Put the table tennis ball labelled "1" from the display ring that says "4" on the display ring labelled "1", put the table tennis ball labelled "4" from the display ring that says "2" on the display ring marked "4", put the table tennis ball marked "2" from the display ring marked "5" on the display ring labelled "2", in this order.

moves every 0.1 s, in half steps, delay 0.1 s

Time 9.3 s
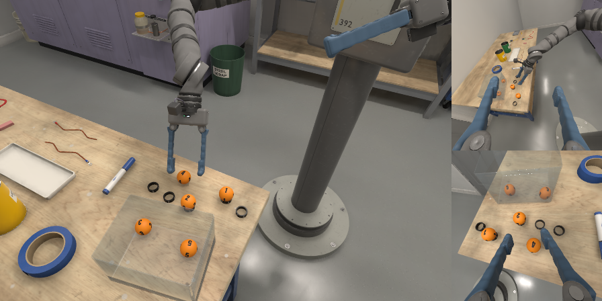C546 R474641367494578438400500510065e469569488 L549557377416551517538533586124e660576332

R485556509
R493546505
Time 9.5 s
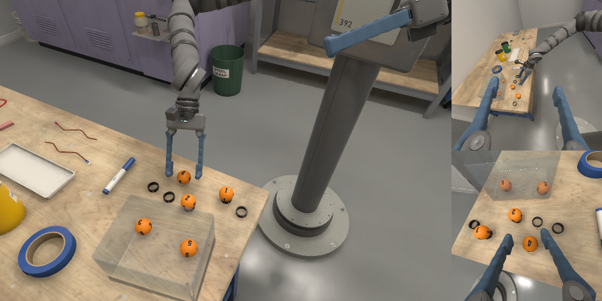C546 R472646368494578438400500510065e469571489 L549557377416551517538533586124e660576332

R496532503
R498516500
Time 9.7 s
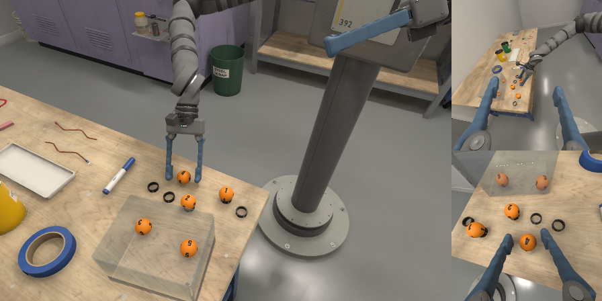C546 R472650369494578438400500510065e470574489 L549557377416551517538533586124e660576332

R500508500
hold
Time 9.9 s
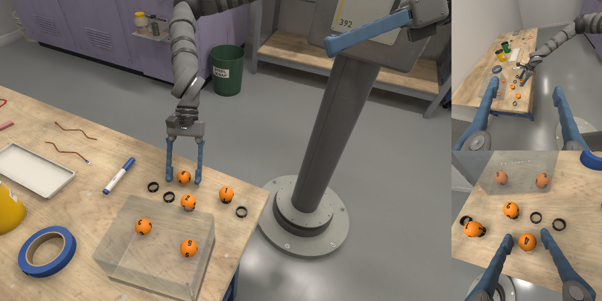C546 R471651369494578438400500510065e470575489 L549557377416551517538533586124e660576332

R500500500500500500463
hold
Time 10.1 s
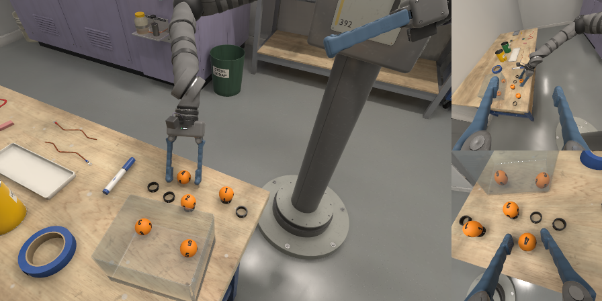C546 R471652369494578438400500510065e470575489 L549557377416551517538533586124e660576332

hold
hold
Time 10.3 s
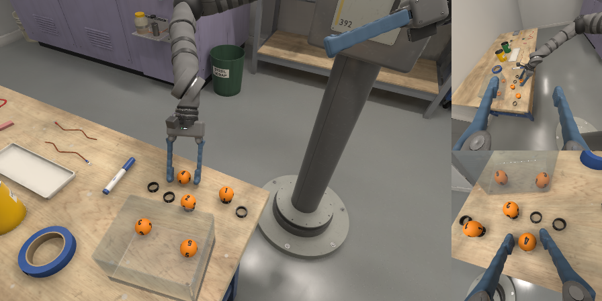C546 R471652369494578438400500510060e470575489 L549557377416551517538533586124e661576332

hold
hold
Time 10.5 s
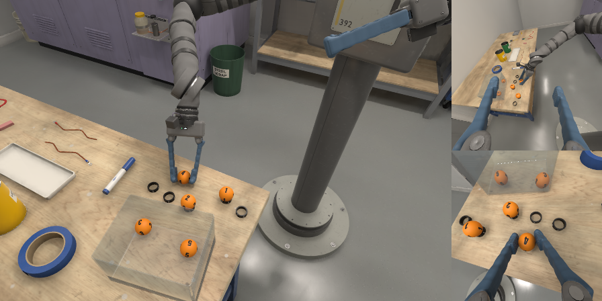C546 R471652369494578438400500510034e470575489 L549557377416551517538533586124e661576332

hold
hold
R504484497500498500493
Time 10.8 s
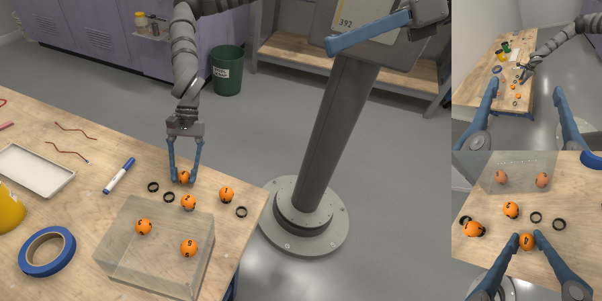C546 R471652369494578438400500510032e470575489 L549557377416551517538533586124e661576332

R513466492500496500504
R533448480500490500500
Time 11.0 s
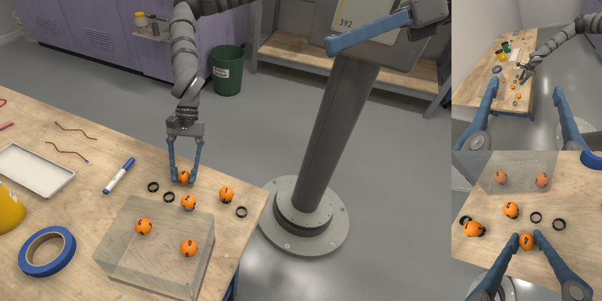C546 R471652369494578438400500510032e470575489 L549557377416551517538533586124e661576332

R555442466500482500500e495472472
R580446449500476500500e498474454
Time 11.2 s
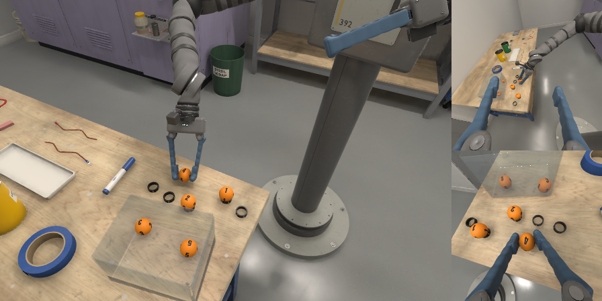C546 R473647368495578438400500507031e469573488 L549557377416551517538533586124e660576332

R599456438500474500500e503482437
R612474431500472498500e511494425
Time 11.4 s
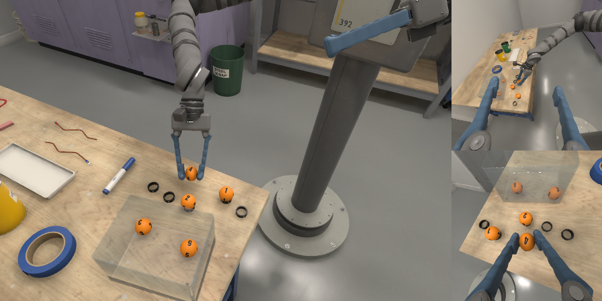C546 R480641363500578437400500500031e469570485 L549557377416551517538533586124e660576332

R614490431498472498500e516504420
R597502440498474498500
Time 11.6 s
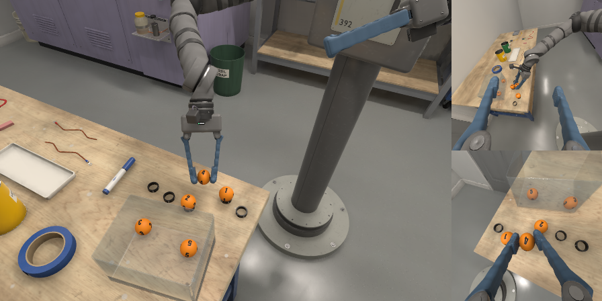C546 R490639357505578438400500492031e470569478 L549557377416551517538533586124e660576332

R575510454498480500500
R544508472
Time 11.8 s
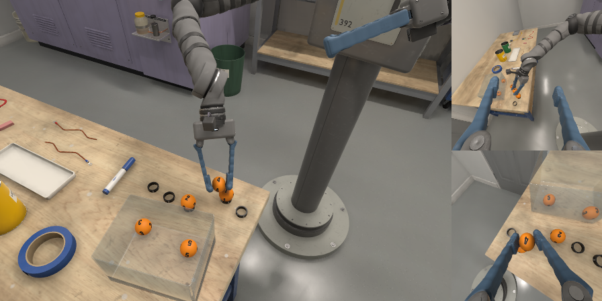C546 R499639351511578438401500483031e472570471 L549557377416551517538533586124e660576332

hold
hold
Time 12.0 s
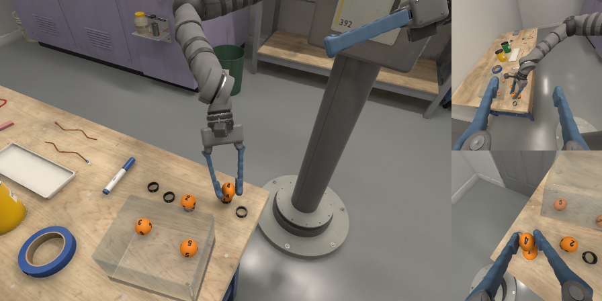C546 R504639348513578438402500479031e473571467 L549557377416551517538533586124e660576332

hold
R513508492
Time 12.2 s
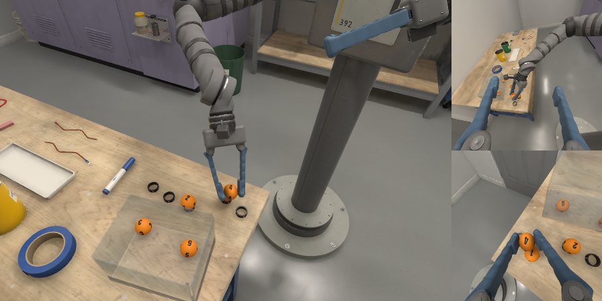C546 R505640348513577438402500479031e473571467 L549557377416551517538533586124e660576332

R526518485
R535532478
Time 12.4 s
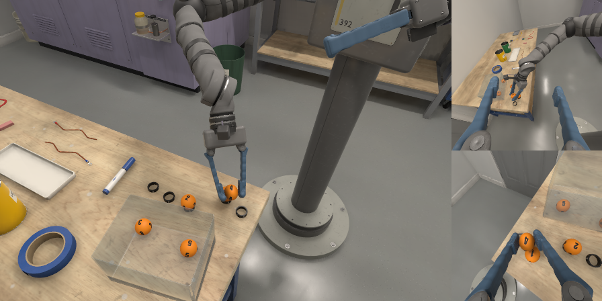C546 R505640348513577438402500479031e473571466 L549557377416551517538533586124e661576332

R535540480
R525542483
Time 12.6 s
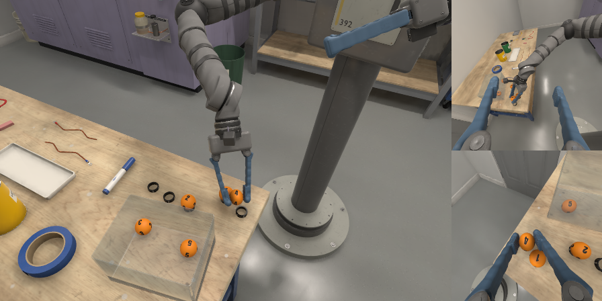C546 R508642346514577438402500479031e475573464 L549557377416551517538533586124e661576332

R516538489
R507528495
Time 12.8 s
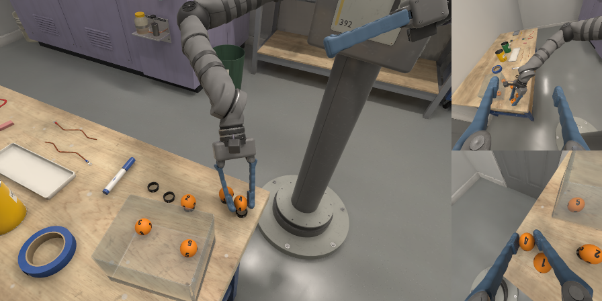C546 R511647344513577438402500479031e476576461 L549557377416551517538533586124e660576332

R504520499500500500533
hold
